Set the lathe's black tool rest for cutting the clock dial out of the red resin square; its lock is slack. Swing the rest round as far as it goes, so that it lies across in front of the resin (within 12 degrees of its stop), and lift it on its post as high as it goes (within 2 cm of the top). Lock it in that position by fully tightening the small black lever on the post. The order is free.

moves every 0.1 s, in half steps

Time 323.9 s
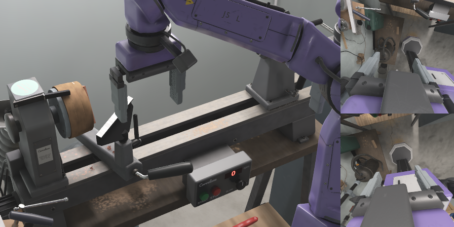C539 R588669469500600500587500549094e669628490 L499652440500600500587500549094e576625423

L500500500500500500494
L497506512500504500500
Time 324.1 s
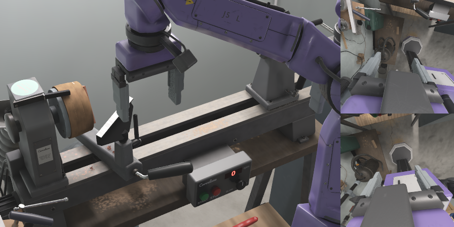C539 R588669469500600500587500549094e668628490 L499652440500600500587500549088e576625424

L488516532503512501488
L478530560504522500500
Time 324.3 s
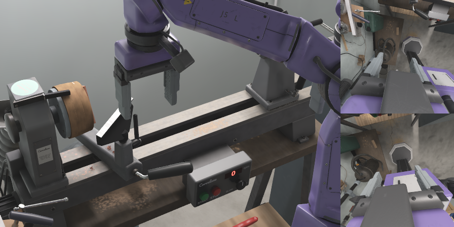C539 R588669469500600500587500549094e668628490 L498653443500600501589500546076e575625424

L467544584506532499488
L461554600506536499500e458518538
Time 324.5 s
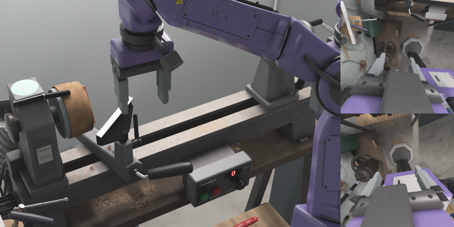C539 R588669469500600500587500549094e668628490 L495657450500600502593499537064e573626426

L458558608509540500488e453522543
L459560610509540500500e451526543
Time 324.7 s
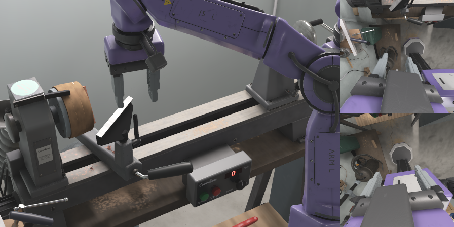C539 R588669469500600500587500549094e668628490 L491662459501600504597498526052e569628429

L461562609510542502489
L462564607510542502500
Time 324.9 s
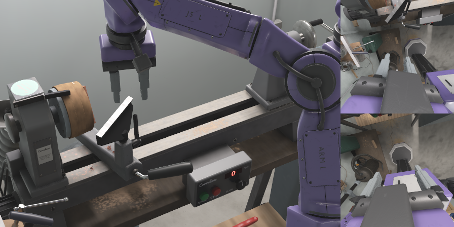C539 R588669469500600500587500549094e668628490 L488667468501600506599498514041e564630433

L462566607510542502497
L461568605509540500500
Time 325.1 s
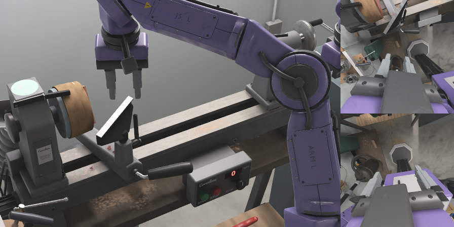C539 R588669469500600500587500549094e668628490 L485673477502600509600498502038e559632436

L463572604509540500500e437548541
L464578601509540500500e440554542
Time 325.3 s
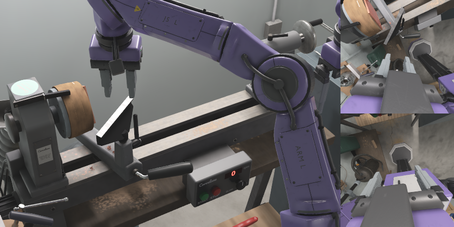C539 R588669469500600500587500549094e669628490 L481679486503599511600498490038e554636439

L467582598510542502500e442560541
L473584586510540502500e446558535
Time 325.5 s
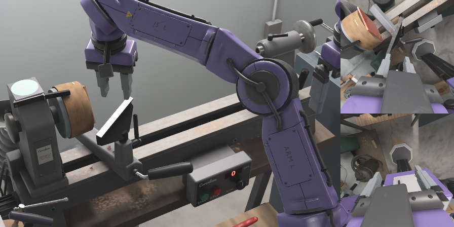C539 R588669469500600500587500549094e668628490 L479686494504599512598498478038e548641443

L480584572509536500500e457554530
L486574552507530501500
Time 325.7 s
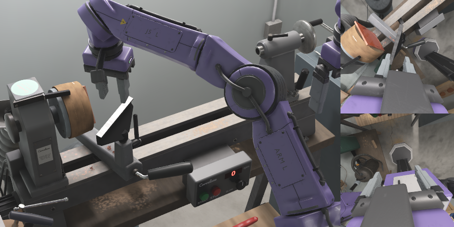C539 R588669469500600500587500549094e668628490 L477693500506599514595499468038e544646445

L492562532507522501500
L497540517505514502500
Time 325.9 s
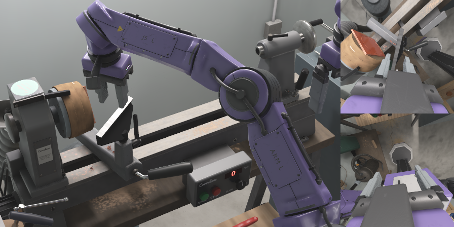C539 R588669469500600500587500549094e668628490 L476698502507599515593500462038e542649447

L499522507
hold
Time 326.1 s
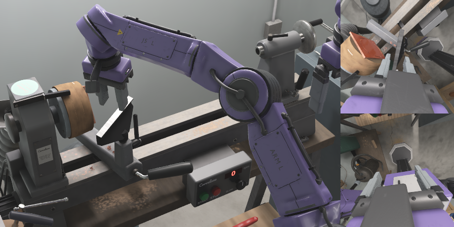C539 R588669469500600500587500549094e668628490 L476700503507598516592500461038e542649448

hold
hold
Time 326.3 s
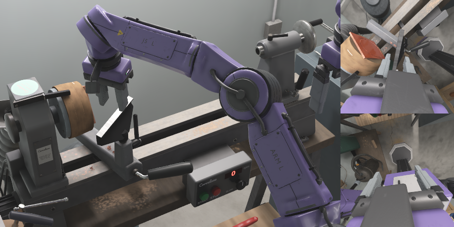C539 R588669469500600500587500549094e668628490 L476700503506598516592500461038e542650448

L502526504
L504552509500502500500
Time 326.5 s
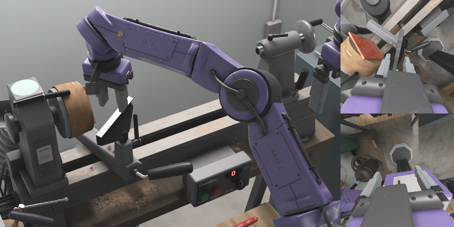C539 R588669469500600500587500549094e668628490 L476701503506598516592500461038e543650448

L505570511
L506566513
